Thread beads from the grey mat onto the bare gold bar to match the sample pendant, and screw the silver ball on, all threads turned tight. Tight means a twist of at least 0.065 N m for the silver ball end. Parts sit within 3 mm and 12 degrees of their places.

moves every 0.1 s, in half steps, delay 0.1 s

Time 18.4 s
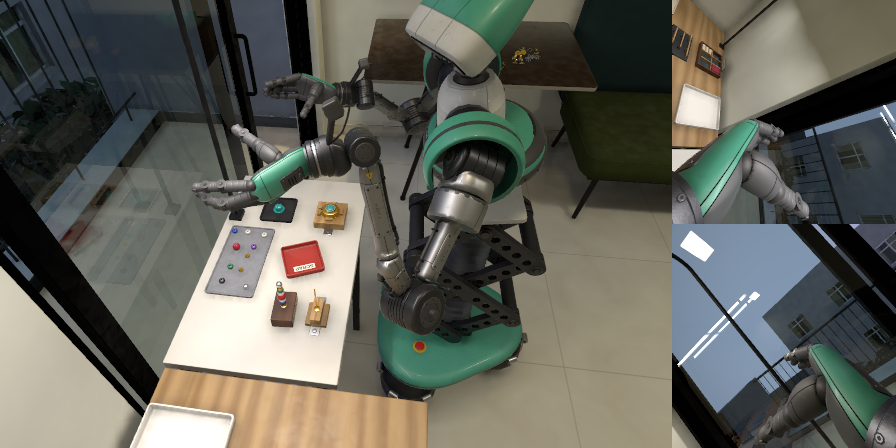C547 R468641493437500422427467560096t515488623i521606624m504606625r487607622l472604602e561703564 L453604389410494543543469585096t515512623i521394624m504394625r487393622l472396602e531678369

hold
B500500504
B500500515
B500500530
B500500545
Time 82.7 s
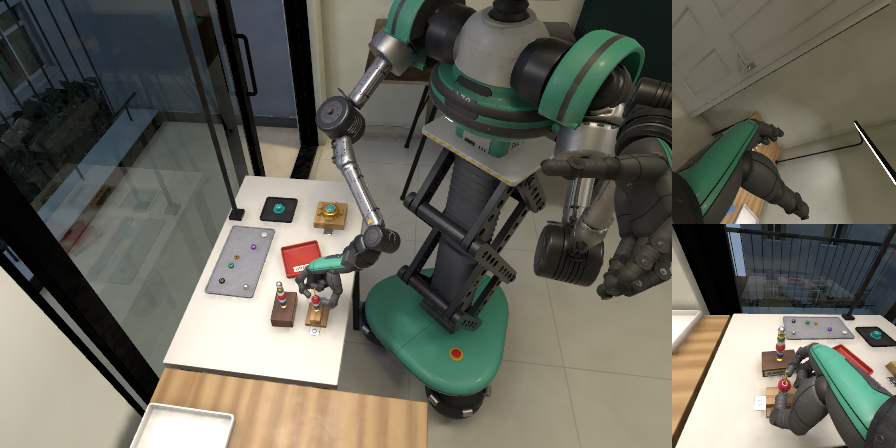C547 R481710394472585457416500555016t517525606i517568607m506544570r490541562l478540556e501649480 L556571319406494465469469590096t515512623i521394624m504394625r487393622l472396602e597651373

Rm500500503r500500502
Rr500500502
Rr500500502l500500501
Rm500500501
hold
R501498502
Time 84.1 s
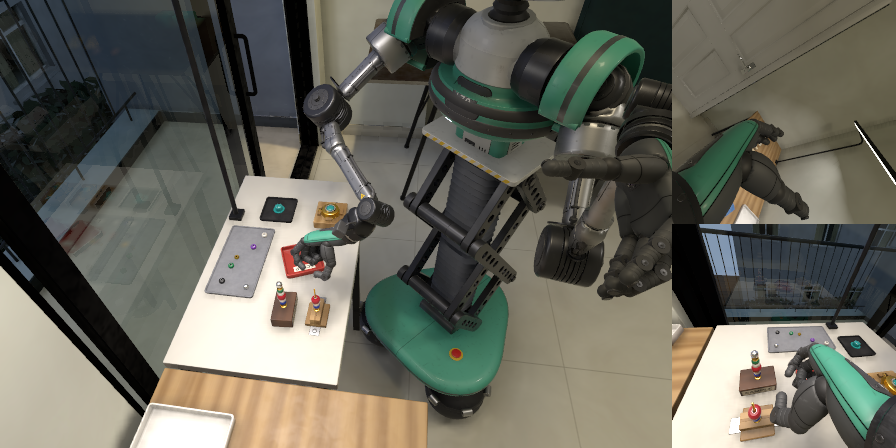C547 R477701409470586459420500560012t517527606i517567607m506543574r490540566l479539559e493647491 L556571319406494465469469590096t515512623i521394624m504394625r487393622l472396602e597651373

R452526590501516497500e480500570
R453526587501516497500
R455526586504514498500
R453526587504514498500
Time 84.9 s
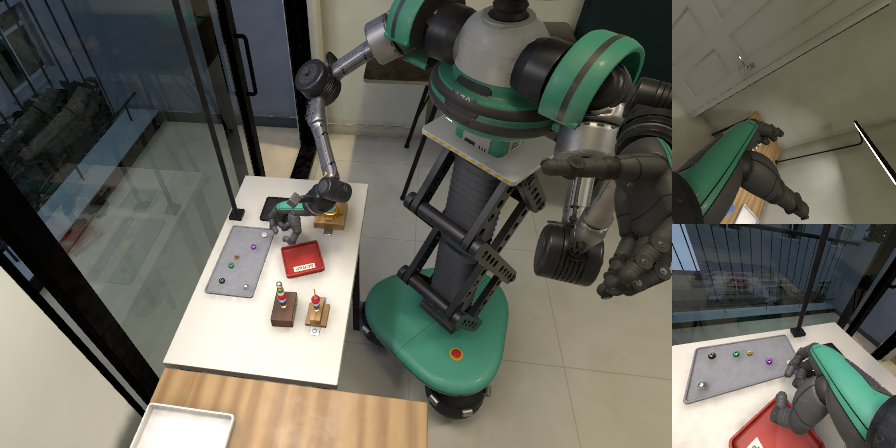C547 R456713450465588470436500576012t517528606i517567608m506543575r490540566l479539559e487645523 L556571319406494465469469590096t515512623i521394624m504394625r487393622l472396602e597651373

R463520571502512499500e499488545
R473514553502508499500
R484510532502506499500
R492506515
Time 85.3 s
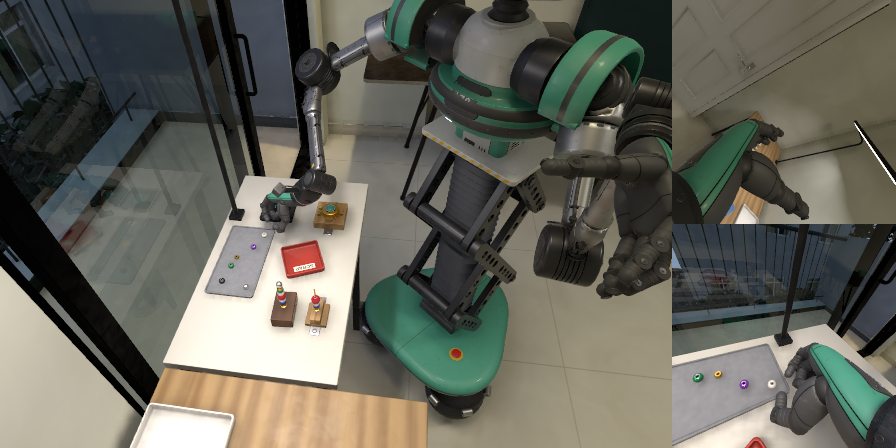C547 R450716462463589473441500581012t517528606i517567608m506543575r490540566l479539559e487643531 L556571319406494465469469590096t515512623i521394624m504394625r487393622l472396602e597651373

R495502504
R496500502
hold
R500500500
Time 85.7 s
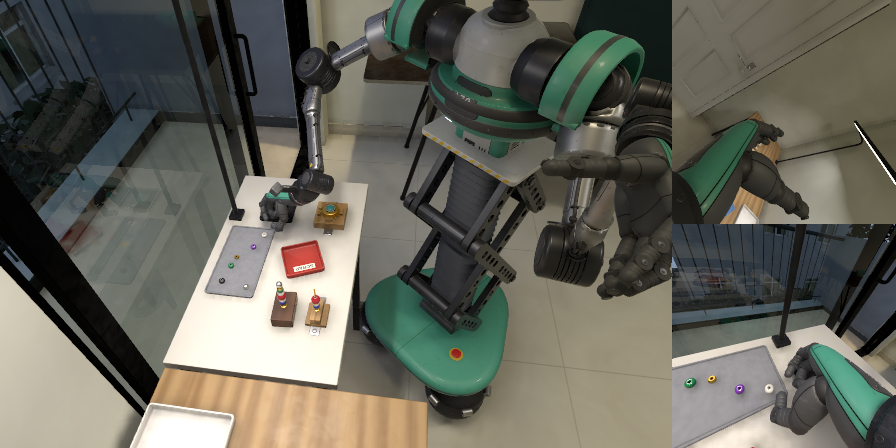C547 R449717463463589473441500581012t517528606i517567608m506543575r490540566l479539559e487643531 L556571319406494465469469590096t515512623i521394624m504394625r487393622l472396602e597651373

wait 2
R493508495
R486516489
R480522485
R477526485
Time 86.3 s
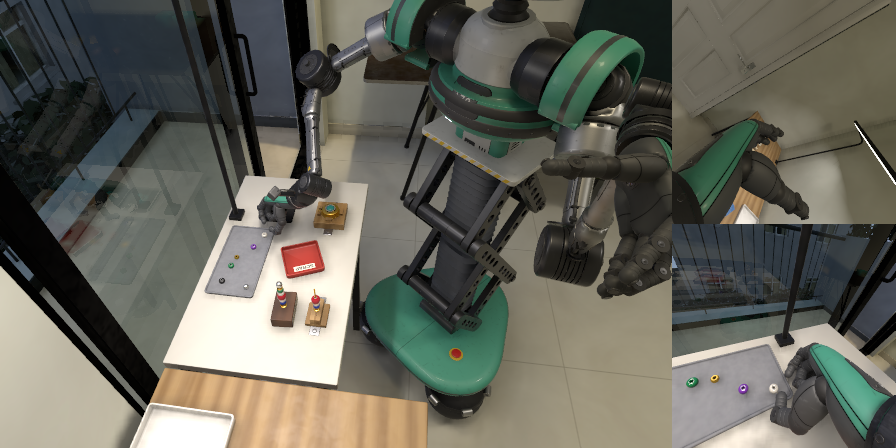C547 R446720461463589474441500581012t517528606i517567608m506543575r490540566l479539559e488644528 L556571319406494465469469590096t515512623i521394624m504394625r487393622l472396602e597651373

R486526489
R496520497
R500510500
R501502502
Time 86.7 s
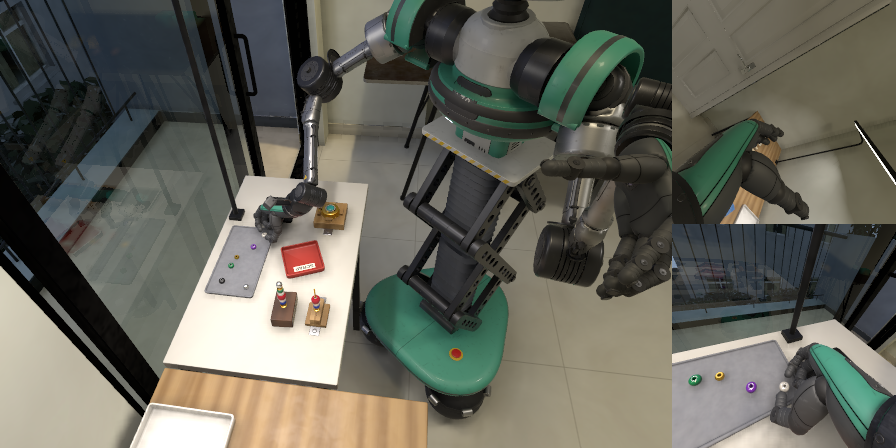C547 R444724459463589474441500581012t517528606i517567608m506543575r490540566l479539559e488646526 L556571319406494465469469590096t515512623i521394624m504394625r487393622l472396602e597651373

hold
Rt500502500i500497500
R500500500t500505500i500495500
hold
Ri501495500
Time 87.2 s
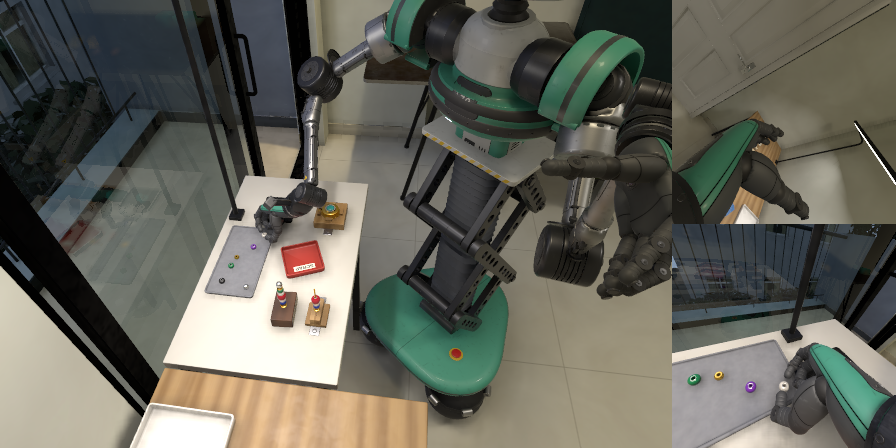C547 R444724459463589474441500581008t517531606i518563608m506543575r490540566l479539559e488646526 L556571319406494465469469590096t515512623i521394624m504394625r487393622l472396602e597651373

Ri501495500
Rt500501500i501495500
Rt500502500i500495500
Rt500500499i500499499m500500499
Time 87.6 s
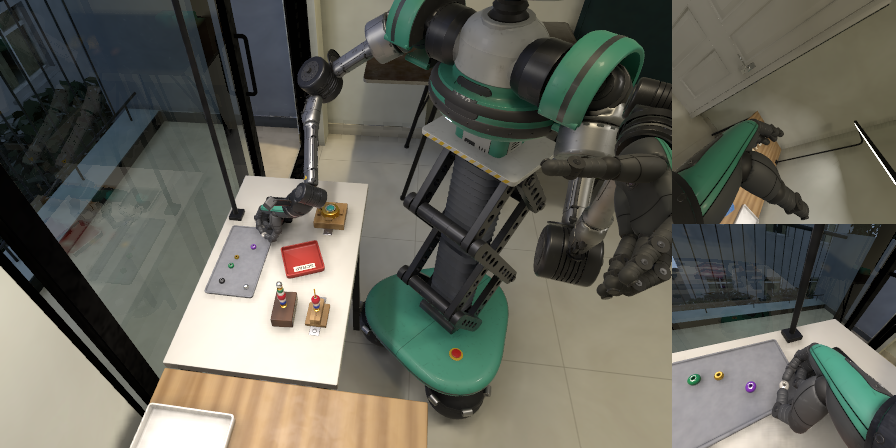C547 R444724459463589474441500581003t517533607i519558608m506543575r490540566l479539559e488646526 L556571319406494465469469590096t515512623i521394624m504394625r487393622l472396602e597651373

Ri500499499m500500497r500500497l500500498
Rt501503498i501497498
Rm500500497r500500497l500500497
Rt500503500m500500497r500500497
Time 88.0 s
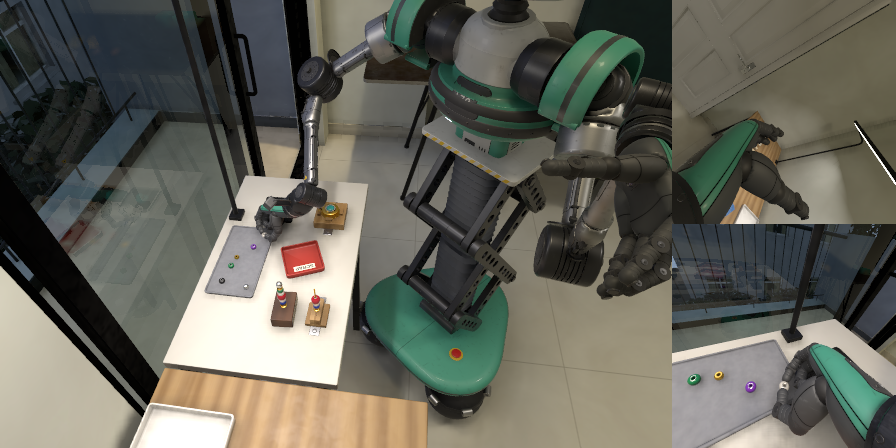C547 R444724459463589474441500581003t518533606i519558608m506543572r490540564l479539558e488646526 L556571319406494465469469590096t515512623i521394624m504394625r487393622l472396602e597651373

Rm500500497r500501498l500501498
R500498500t500502499r500501498
R500492500
R500484500
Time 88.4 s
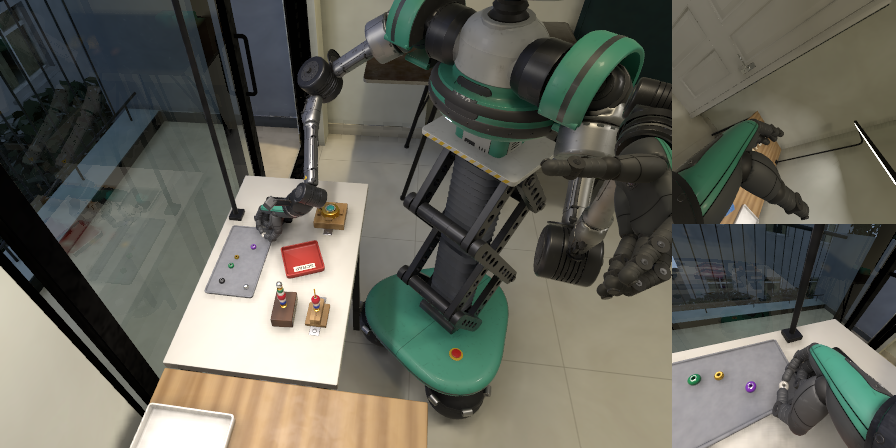C547 R444724459463589474441500581002t518533606i519558608m506543569r490541561l478540555e488646526 L556571319406494465469469590096t515512623i521394624m504394625r487393622l472396602e597651373

R500474500
R503466496
R516462474500496500500e492488493
R532464451500492500500e492494475
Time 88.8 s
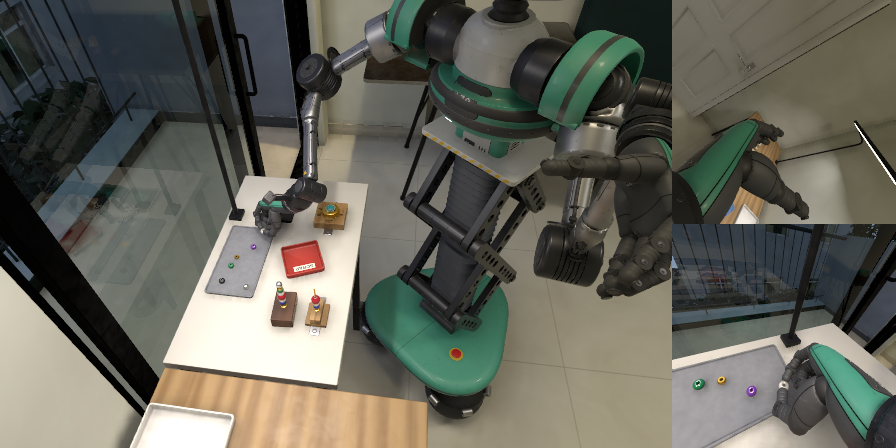C547 R445718459463589473441500581002t518533606i519558608m506543569r490541561l478540555e487644527 L556571319406494465469469590096t515512623i521394624m504394625r487393622l472396602e597651373

R544468430500488500500e496502460
R549470418500486500500e500508449
R552470415500486500500e503508441
R555470416500486500500e506508439
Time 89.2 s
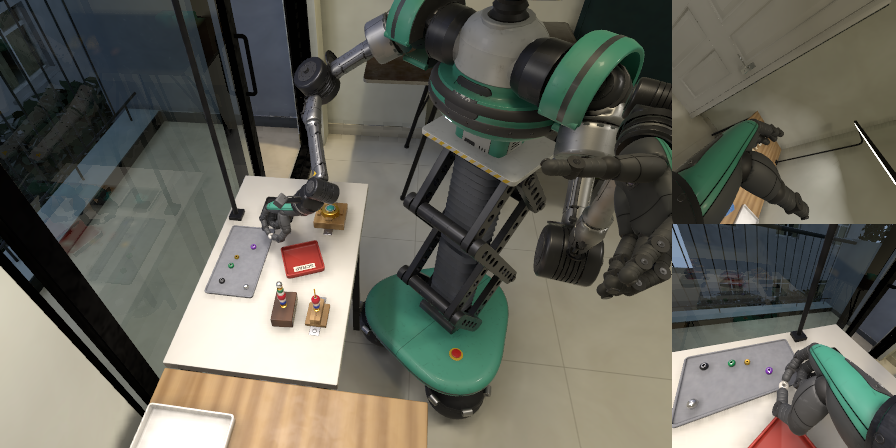C547 R455711443466589470434500575002t518533606i519558608m506543569r490541561l478540555e487645516 L556571319406494465469469590096t515512623i521394624m504394625r487393622l472396602e597651373

R555470416500486500500e507506437
R555470416500486500500e510504433
R555472416500484500500e512502434
R552470415500484500500e516500432
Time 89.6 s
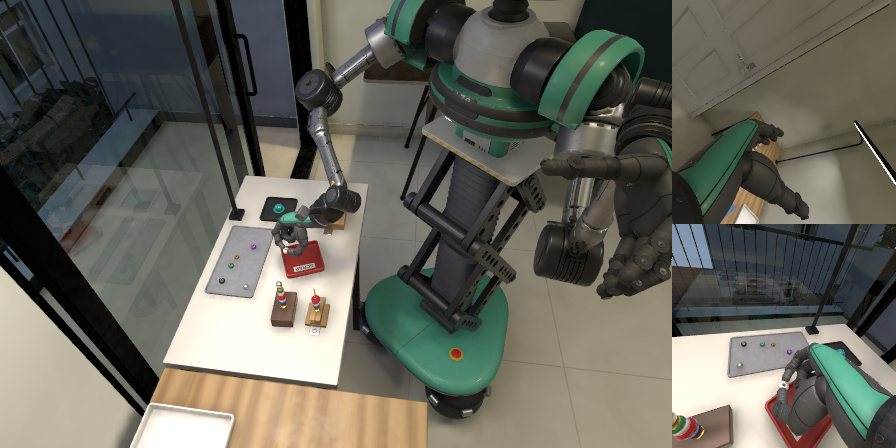C547 R466705424469589467426500568002t518533606i519558608m506543569r490541561l478540555e489646502 L556571319406494465469469590096t515512623i521394624m504394625r487393622l472396602e597651373

R552470415500486500500e520498430
R553470417498486501500e521494430
R549472423498486501500
R542476435500488500500
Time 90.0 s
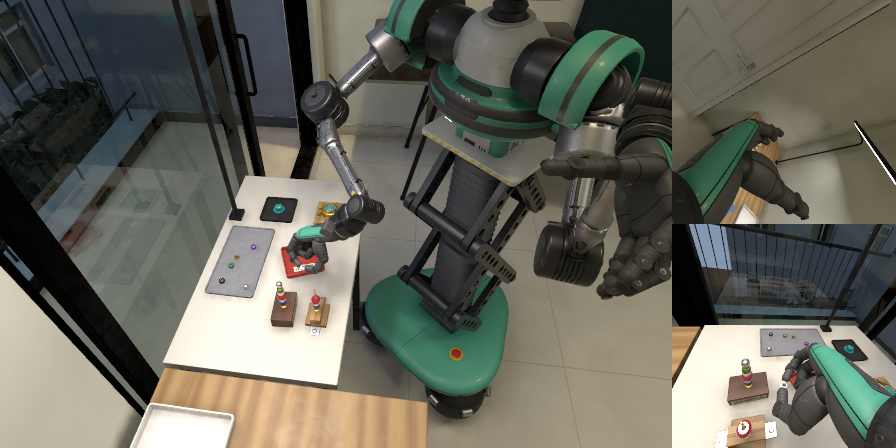C547 R478699406473589463419500559002t518533606i519558608m506543569r490541561l478540555e494645487 L556571319406494465469469590096t515512623i521394624m504394625r487393622l472396602e597651373

R529484455500492500500
R517492476
R506498490
hold
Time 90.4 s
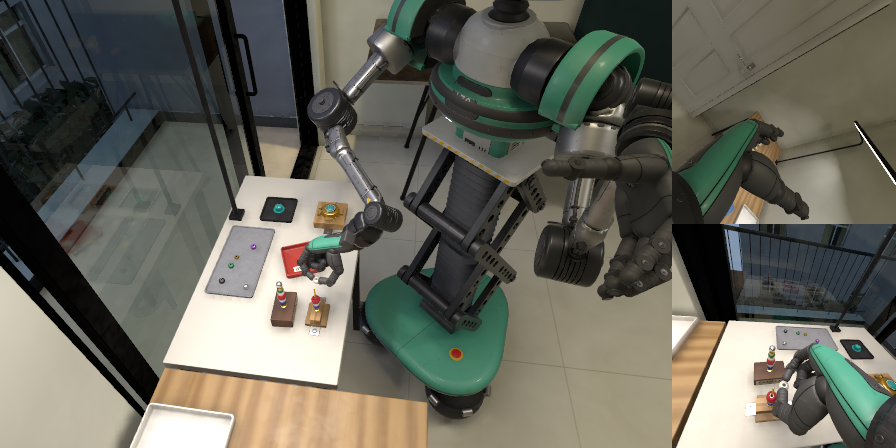C547 R483696397475589462417500555002t518533606i519558608m506543569r490541561l478540555e497645481 L556571319406494465469469590096t515512623i521394624m504394625r487393622l472396602e597651373

R498502501
R499504503
hold
hold
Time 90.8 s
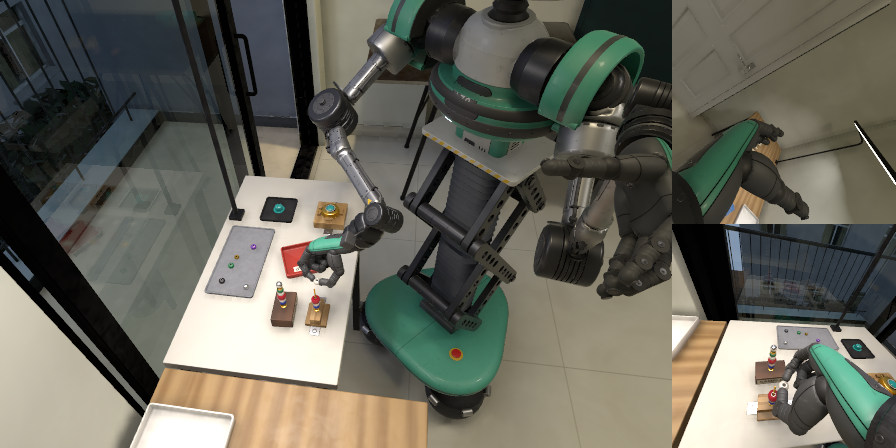C547 R483697397474589462417500556002t518533606i519558608m506543569r490541561l478540555e497645482 L556571319406494465469469590096t515512623i521394624m504394625r487393622l472396602e597651373

hold
R494500492
R489502486
R491504486
R497508493
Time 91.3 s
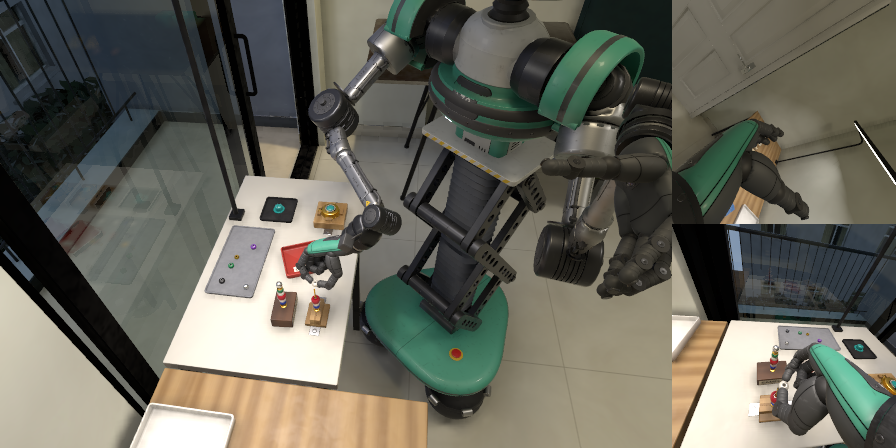C547 R481697395475589462417500556002t518533606i519558608m506543569r490541561l478540555e497645480 L556571319406494465469469590096t515512623i521394624m504394625r487393622l472396602e597651373

R499508498
R500510500
R500514500
R500518500
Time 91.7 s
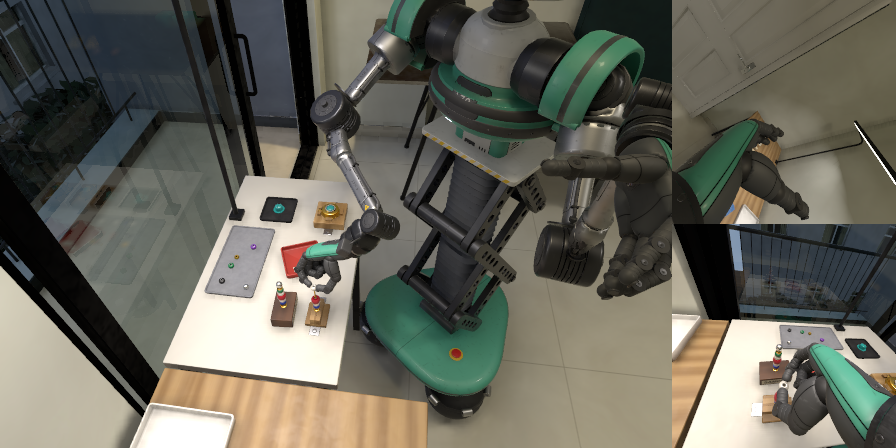C547 R481699394475589462417500555002t518533606i519558608m506543569r490541561l478540555e498645480 L556571319406494465469469590096t515512623i521394624m504394625r487393622l472396602e597651373

R500524500e504502498
R500528500
R500524500
R501516502t500501499i500497499
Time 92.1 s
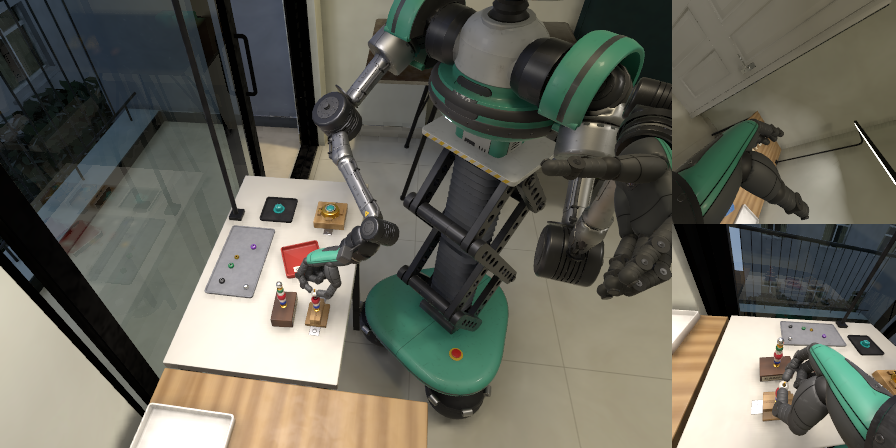C547 R481705395474589462417500556002t518533606i519558608m506543569r490541561l478540555e500647479 L556571319406494465469469590096t515512623i521394624m504394625r487393622l472396602e597651373

R500508500t500501500i500499500
Rt500499500i500501500
Rt500498500
Rt500497500i500502499
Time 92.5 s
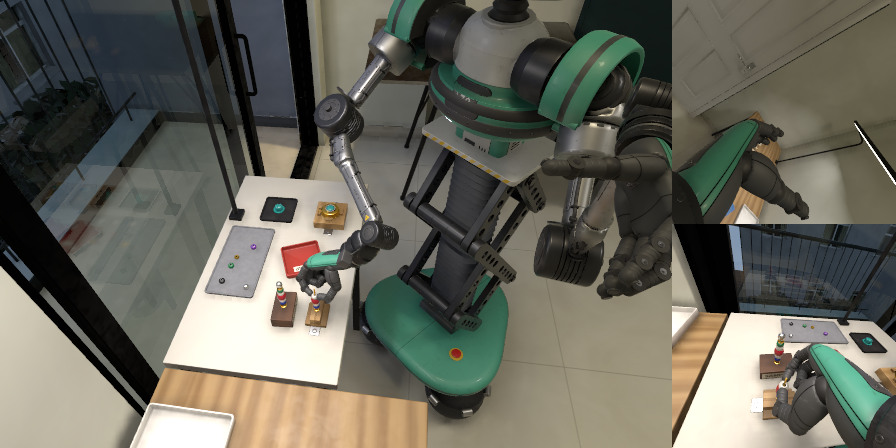C547 R481707394475589462417500555003t518533606i519559608m506543569r490541561l478540555e500647479 L556571319406494465469469590096t515512623i521394624m504394625r487393622l472396602e597651373

Rt500497501i500503500
Rt500494501i499507500m500500501r500500501l500500501
Rt500497500m500500503r500500502l500500502
Rm500500504l501499503
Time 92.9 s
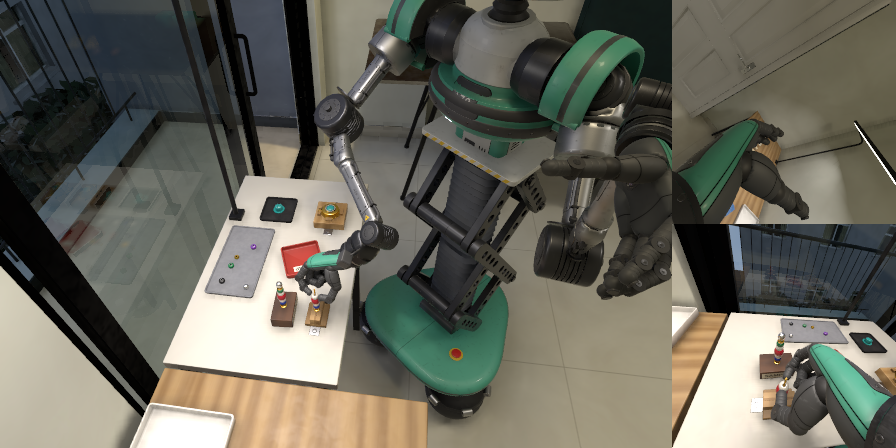C547 R481707394475589462417500555009t518529607i518562608m506543569r490541561l478540555e500647479 L556571319406494465469469590096t515512623i521394624m504394625r487393622l472396602e597651373

Rm500500504r500500502
Rr500500502l500499502
Rr500500502
Rr500500502l500500501
hold
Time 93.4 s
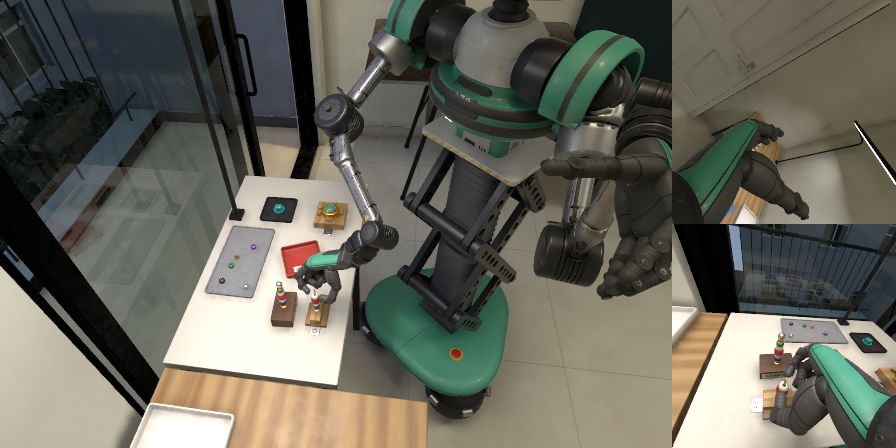C547 R481707394475589462417500555012t518527607i518566608m506543574r490541566l479539559e500647479 L556571319406494465469469590096t515512623i521394624m504394625r487393622l472396602e597651373

Rr500499501
R501498502m500500501
R504486505
R503474510500498500500
R487462524500494500500
R466460541500488500500
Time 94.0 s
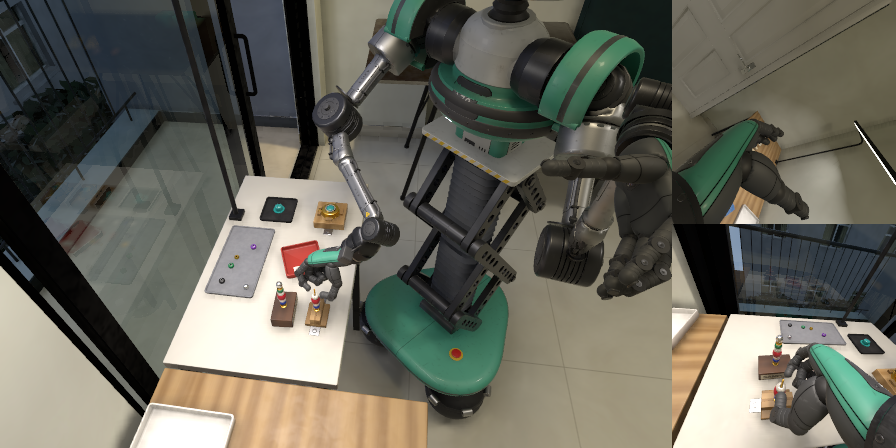C547 R482703396475589462416500554012t518527607i518566608m506543574r490540566l479539559e497646483 L556571319406494465469469590096t515512623i521394624m504394625r487393622l472396602e597651373

R441476553498482501500e444478578
R421498563498478501500e447476592
R412516567500476500500e458478601
R412522567500476500500e469480597
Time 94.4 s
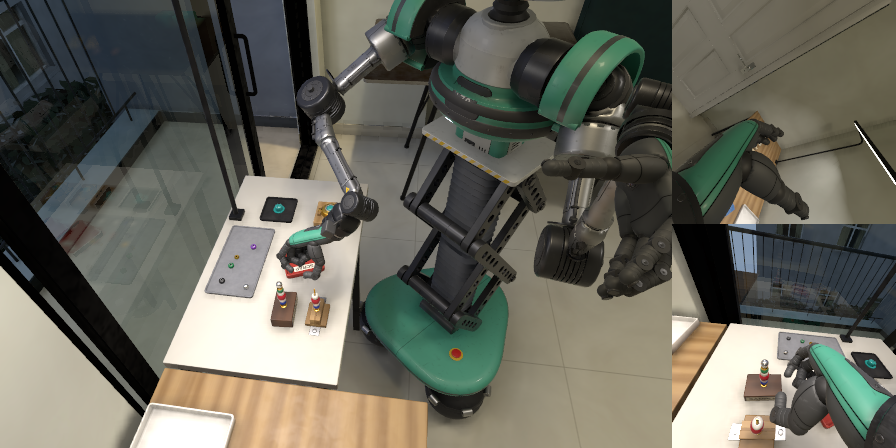C547 R470699406479589459410500545012t518527607i518566608m506543575r490540566l479539559e488643496 L556571319406494465469469590096t515512623i521394624m504394625r487393622l472396602e597651373

R416530565498478501500e479482590
R418534564498480501500e486482580
R415536563498480501500e491482573
R415534563497480499500e496484564
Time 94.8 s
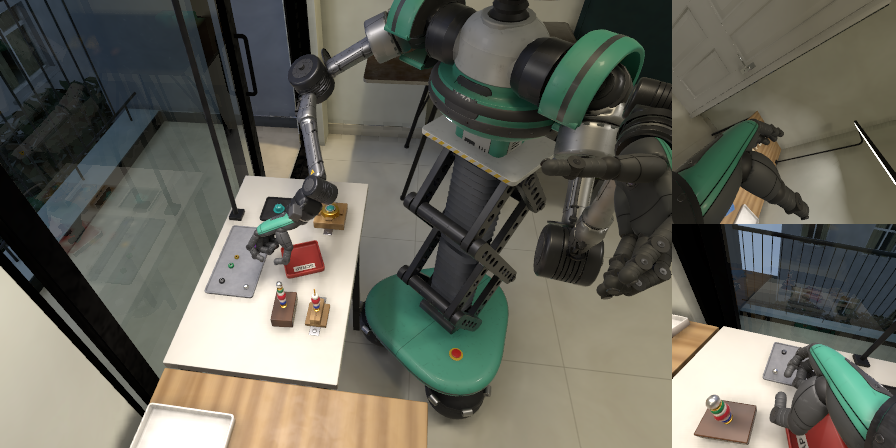C547 R450706422487588455404500527012t518527607i518566608m506543575r490540566l479539559e483637519 L556571319406494465469469590096t515512623i521394624m504394625r487393622l472396602e597651373

R415534563499480498500e498486556
R419534562500480500500e501486544
R430530554498482501500e501490530
R443522543498486501500e501492520
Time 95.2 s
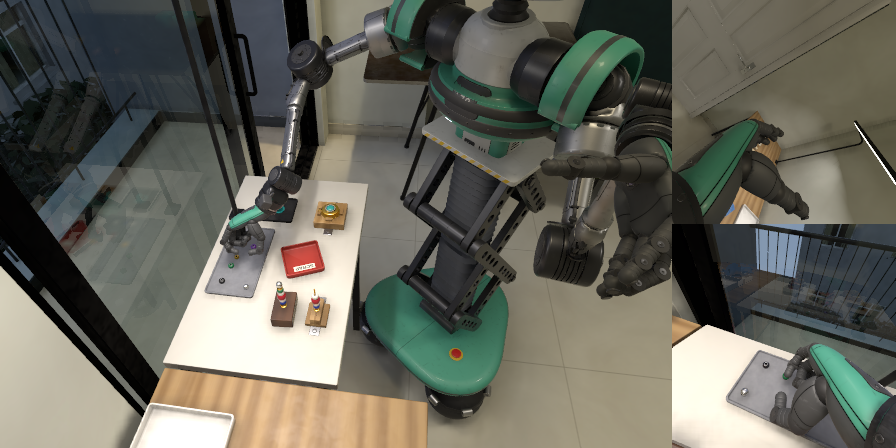C547 R434713434494588453401501514012t518527607i518566608m506543575r490540566l479539559e483635527 L556571319406494465469469590096t515512623i521394624m504394625r487393622l472396602e597651373

R465514528
R482506513501496502500
R493504503
R498504501500500500500
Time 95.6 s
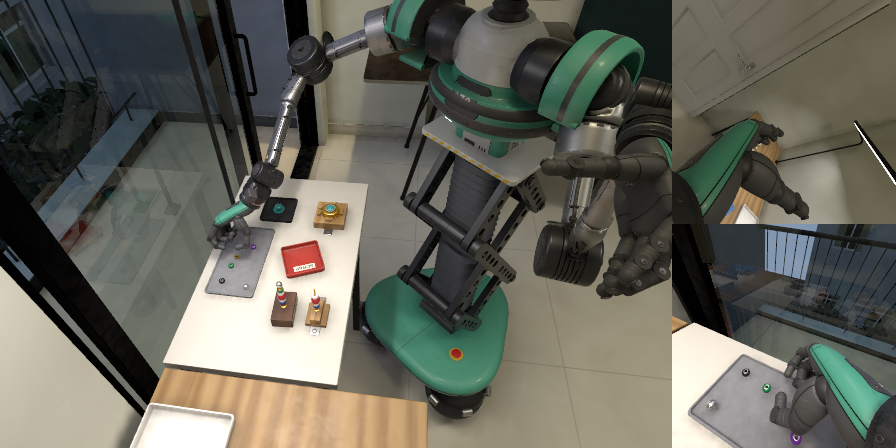C547 R426716441497588453400500506012t518527607i518566608m506543575r490540566l479539559e483634530 L556571319406494465469469590096t515512623i521394624m504394625r487393622l472396602e597651373

hold
hold
hold
R501506488
R501514475
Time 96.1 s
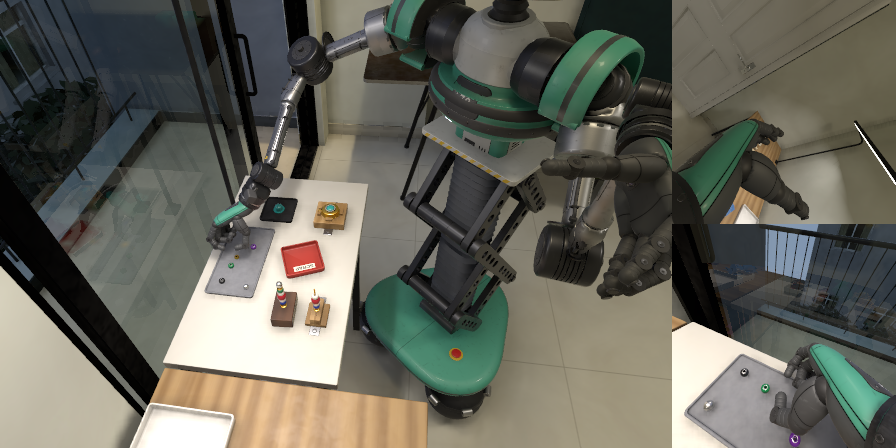C547 R426717441497588453400500507012t518527607i518566608m506543575r490540566l479539559e483635529 L556571319406494465469469590096t515512623i521394624m504394625r487393622l472396602e597651373

R501522466
R500526467
R500526478
R500520491
